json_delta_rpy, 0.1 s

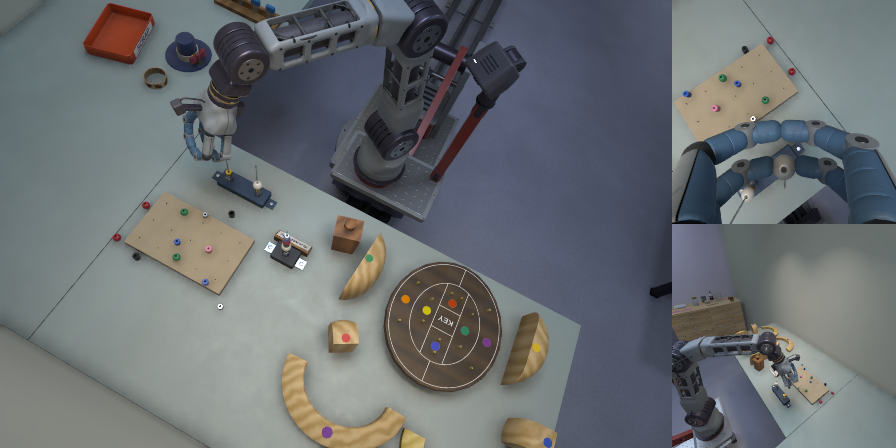R 746 -314 979, 36 -25 -90, -57 -82 0, 0, tips 18 -9 131, 18 4 131, -18 16 131, -18 -17 131. Base. Camera 1119 85 1781, -41 -8 -91, -45 89 12

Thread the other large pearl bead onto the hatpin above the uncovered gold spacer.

{"arm": {"position": {"x": -4.1, "y": 3.3, "z": -1.0}, "index": {"index_x": 0.0, "index_y": 1.0, "index_z": -0.1}}}
